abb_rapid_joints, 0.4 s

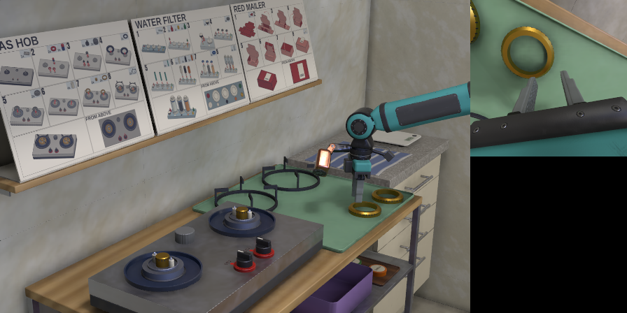R joints -7 -4 113 1 69 -26, 600 67 70, 2 2 -100, -53 85 1, 40. Camera -75 1906 831, 49 -81 -31, -86 -51 0
MoveAbsJ [-6.7,-3.9,113.5,1.2,69.2,-25.5], vmax, fine, tool0;
g_MoveTo 40.0;

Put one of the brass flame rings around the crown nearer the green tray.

MoveAbsJ [-2.3,-4.3,116.5,0.2,67.5,-29.5], vmax, fine, tool0;
